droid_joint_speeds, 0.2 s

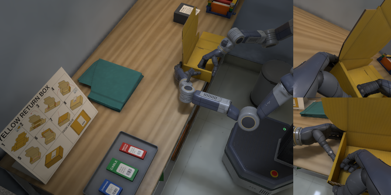R joints 10 38 -54 91 30 -71 67, 492 99 846, -18 60 -78, 98 0 -22, 47, tips 15 15 125, 19 77 125, 4 78 125, -12 78 122, -27 80 109. L joints 38 42 -46 57 100 -67 -3, 586 118 857, -23 -91 -34, -97 23 5, 96, tips 15 12 123, 21 -109 123, 4 -106 125, -12 -107 121, -28 -104 102. Torso joints 520. Base. Camera 312 1185 2008, 27 -54 -79, -90 -44 -1

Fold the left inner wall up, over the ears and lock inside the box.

[-0.08, -0.15, -0.04, 0.20, -0.40, -0.11, 0.43, 0.67, 0.006, 0.005, 0.001, 0.000, 0.000, 0.000, 0.000, 0.000, 0.000, 0.000, 0.000, 0.000, 0.000, 0.000, 0.000, -0.03, 0.05, 0.00, -0.09, 0.07, -0.24, -0.15, 0.08, 0.000, 0.000, 0.000, 0.000, 0.006, 0.003, 0.000, 0.000, 0.000, 0.000, 0.000, 0.000, 0.000, 0.000, 0.000, 0.000, 0.000, 0.000, 0.00]
